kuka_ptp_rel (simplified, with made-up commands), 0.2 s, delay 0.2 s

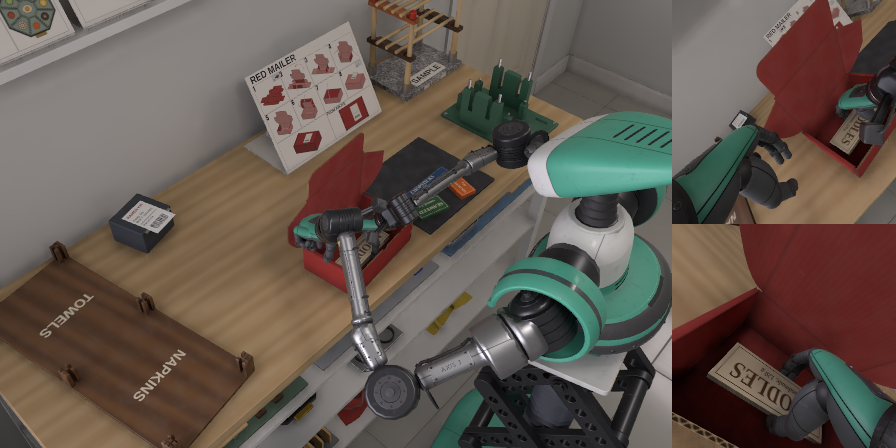R joints 77 24 -91 93 36 -75 82, 543 -8 17, 0 0 -100, 100 -6 0, 53, tips 14 11 124, 24 79 125, 6 79 125, -10 42 56, -22 41 51. L joints 57 50 -35 110 61 -83 18, 528 193 201, 1 -1 -100, -92 40 -1, 28, tips 15 -25 124, 24 -69 125, 7 -68 125, -10 -40 66, -21 -39 60. Torso joints 271. Base. Camera -58 1030 1330, 38 -59 -71, -84 -55 0

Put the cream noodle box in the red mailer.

R: GRIP(69.6)
R: SET_thumb({thumb_x 0.4, thumb_y -6.1, thumb_z -0.1})
R: SET_index({index_x -0.1, index_y 8.2, index_z -0.1})
R: SET_middle({middle_x 0.0, middle_y 7.8, middle_z -0.1})
R: SET_ring({ring_x 0.2, ring_y 0.2, ring_z 2.6})
R: SET_little({little_x 0.1, little_y -1.5, little_z 2.1})
L: GRIP(28.2)
